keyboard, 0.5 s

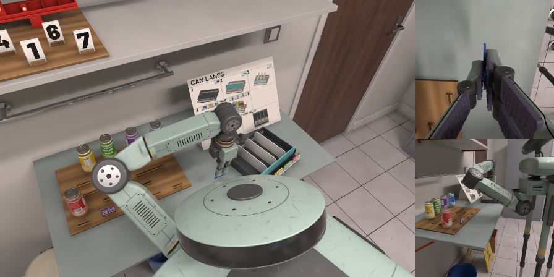R 83 827 647, 0 100 0, 51 0 -86, 2. Base. Camera 948, 3 72 69, 100 -4 0

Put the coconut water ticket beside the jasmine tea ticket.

> d111 r4 w1 q7 x2
